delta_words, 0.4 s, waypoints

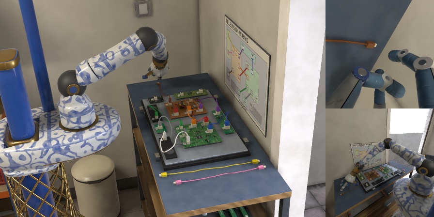R -86 993 2124, -9 73 68, -8 -68 73, 35, tips 0 28 103, 21 13 147, -21 12 147. Base. Camera 1053, -3 49 87, 100 6 0

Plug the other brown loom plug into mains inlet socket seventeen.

R down 51 away 6 tipnear 1 tipright 1 close 1i501499500m500500500 B500500500
